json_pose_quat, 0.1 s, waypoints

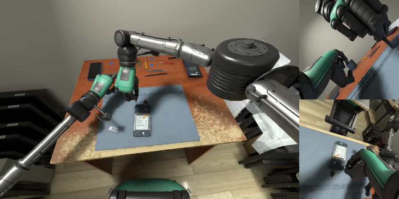R 480 61 844, 14 -16 -98, -94 28 -18, 0, tips 17 38 124, 21 50 122, 4 48 119, -9 33 67, -19 34 62. L 578 161 825, 73 -24 -63, -54 37 -76, 10, tips 17 -29 107, 18 -65 108, 7 -44 74, -10 -41 65, -21 -40 59. Base. Head 0 44. Camera 148 0 1259, 60 0 -80, 0 -100 0
{"right": {"position": [0.480, 0.061, 0.844], "rotation": [0.009, -0.592, 0.799, -0.105], "gripper": 0.000, "thumb": [0.017, 0.038, 0.124], "index": [0.021, 0.050, 0.122], "middle": [0.004, 0.048, 0.119], "ring": [-0.009, 0.033, 0.067], "little": [-0.019, 0.034, 0.062]}, "left": {"position": [0.578, 0.161, 0.825], "rotation": [0.281, -0.461, 0.777, -0.322], "gripper": 0.010, "thumb": [0.017, -0.029, 0.107], "index": [0.018, -0.065, 0.108], "middle": [0.007, -0.044, 0.074], "ring": [-0.010, -0.041, 0.065], "little": [-0.021, -0.040, 0.059]}, "base": [0.000, 0.000, 0.000], "head": [0.003, 0.766]}

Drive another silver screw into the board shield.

{"right": {"position": [0.481, 0.060, 0.844], "rotation": [0.008, -0.585, 0.804, -0.105], "thumb": [0.016, 0.044, 0.122], "index": [0.020, 0.047, 0.121], "middle": [0.005, 0.046, 0.118], "ring": [-0.009, 0.032, 0.068], "little": [-0.019, 0.033, 0.063]}, "left": {"rotation": [0.281, -0.462, 0.777, -0.322], "gripper": 0.009, "thumb": [0.017, -0.030, 0.106]}, "base": [0.001, 0.000, 0.000], "head": [0.004, 0.766]}
